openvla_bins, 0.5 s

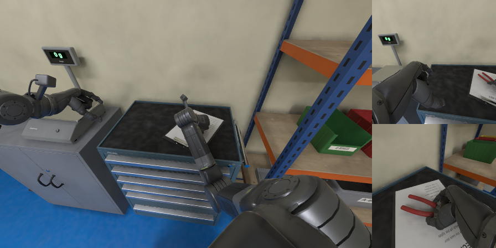R 64 -1 776, -16 28 95, 96 -17 22, 26, tips 15 18 124, 14 74 125, 6 45 63, -10 43 56, -22 42 51. L -313 -52 507, 49 38 78, 29 78 -56, 50, tips 15 -2 125, 15 -91 125, 6 -43 74, -10 -41 67, -21 -39 60. Camera 523, 0 -78 -63

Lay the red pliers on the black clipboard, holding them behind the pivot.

129 129 129 128 129 128 29 128 128 128 128 128 128 128 128 128 128 128 128 128 128 128 128 128 128 128 128 128 133 128 128 128 128 128 128 128 128 128 128 128 128 128 128 128
